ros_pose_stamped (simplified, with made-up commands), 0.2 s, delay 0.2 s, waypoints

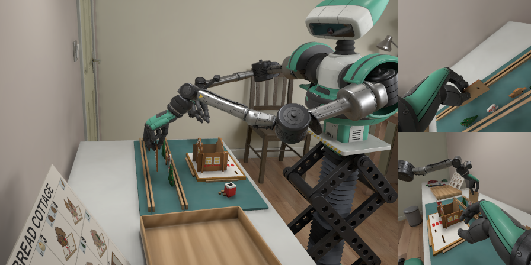R 468 -227 967, -26 65 -72, 71 63 31, 19, tips 15 30 125, 24 64 125, 6 64 125, -10 40 66, -21 39 60. L 686 8 948, 1 -6 -100, -100 7 -1, 0, tips 15 -40 125, 23 -55 126, 6 -54 125, -10 -43 56, -22 -42 51. Base. Camera 788 1154 1387, -20 -93 -32, -98 20 5
right_pose: {position: {x: 0.4676, y: -0.2273, z: 0.9666}, orientation: {x: -0.331, y: -0.865, z: -0.277, w: 0.255}}
right_gripper: {position: 0.0191}
right_thumb: {thumb_x: 0.0149, thumb_y: 0.0299, thumb_z: 0.1249}
right_index: {index_x: 0.0239, index_y: 0.0639, index_z: 0.1254}
right_middle: {middle_x: 0.0064, middle_y: 0.0640, middle_z: 0.1253}
right_ring: {ring_x: -0.0097, ring_y: 0.0400, ring_z: 0.0660}
right_little: {little_x: -0.0210, little_y: 0.0387, little_z: 0.0595}
left_pose: {position: {x: 0.6858, y: 0.0084, z: 0.9482}, orientation: {x: 0.681, y: -0.732, z: 0.025, w: 0.017}}
left_gripper: {position: 0.0000}
left_thumb: {thumb_x: 0.0149, thumb_y: -0.0399, thumb_z: 0.1247}
left_index: {index_x: 0.0232, index_y: -0.0547, index_z: 0.1255}
left_middle: {middle_x: 0.0060, middle_y: -0.0544, middle_z: 0.1253}
left_ring: {ring_x: -0.0104, ring_y: -0.0430, ring_z: 0.0556}
left_little: {little_x: -0.0220, little_y: -0.0417, little_z: 0.0509}
base: {forward: 0.0000, left: 0.0000, turn_left: 0.000}

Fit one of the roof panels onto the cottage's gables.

right_pose: {position: {x: 0.4665, y: -0.2280, z: 0.9666}, orientation: {x: -0.333, y: -0.867, z: -0.274, w: 0.251}}
right_gripper: {position: 0.0187}
right_thumb: {thumb_x: 0.0148, thumb_y: 0.0300, thumb_z: 0.1248}
right_index: {index_x: 0.0239, index_y: 0.0642, index_z: 0.1254}
right_middle: {middle_x: 0.0064, middle_y: 0.0635, middle_z: 0.1253}
right_ring: {ring_x: -0.0097, ring_y: 0.0400, ring_z: 0.0655}
right_little: {little_x: -0.0208, little_y: 0.0386, little_z: 0.0594}
left_pose: {position: {x: 0.6525, y: -0.0053, z: 0.9782}, orientation: {x: 0.575, y: -0.810, z: 0.095, w: 0.064}}
left_thumb: {thumb_x: 0.0159, thumb_y: -0.0502, thumb_z: 0.1215}
left_index: {index_x: 0.0230, index_y: -0.0494, index_z: 0.1239}
left_middle: {middle_x: 0.0056, middle_y: -0.0489, middle_z: 0.1227}
left_ring: {ring_x: -0.0102, ring_y: -0.0425, ring_z: 0.0558}
left_little: {little_x: -0.0216, little_y: -0.0416, little_z: 0.0508}
base: {forward: -0.0001, left: -0.0004, turn_left: 0.000}
